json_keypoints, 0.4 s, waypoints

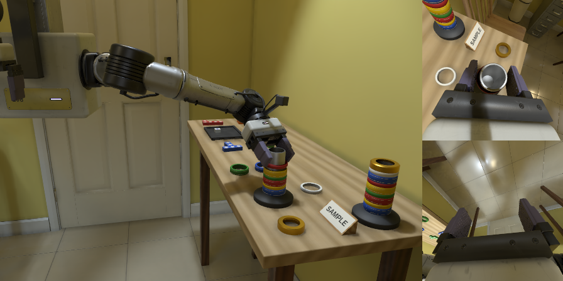R 441 83 275, 0 0 -100, 0 -100 0, 94. L 409 715 117, 75 34 -57, 42 -91 1, 56. Base. Camera 1143 534 394, -95 3 -31, 3 100 1
{"right": {"points": [440.8, 83.5, 394.8, 440.7, 140.5, 274.8, 440.8, 26.5, 274.7]}, "left": {"points": [319.7, 673.9, 185.1, 425.3, 680.9, 116.9, 393.2, 749.6, 116.5]}, "base": [0.0, 0.0, 0.000]}

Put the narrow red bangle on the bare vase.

{"right": {"points": [440.9, 83.5, 394.8, 440.9, 140.6, 274.8, 440.9, 26.6, 274.8]}, "left": {"points": [319.6, 673.3, 177.6, 428.5, 673.6, 109.4, 389.7, 756.8, 109.6]}}
